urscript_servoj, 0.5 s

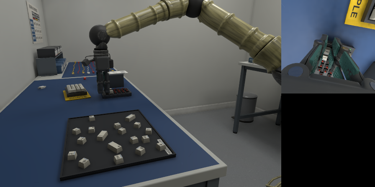R joints 133 33 34 84 -50 -71 7, 845 -313 906, 0 -1 -100, 32 -95 1, 14. Torso joints 443. Camera 652 521 1129, 3 -96 -28, -100 -3 -1
servoj([2.3221, 0.5753, 0.5987, 1.4641, -0.8732, -1.2339, 0.1244])
rq_move(222)
set_torso([0.443])

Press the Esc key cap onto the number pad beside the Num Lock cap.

servoj([2.3175, 0.5763, 0.6069, 1.4623, -0.8775, -1.2385, 0.1374])
rq_move(199)
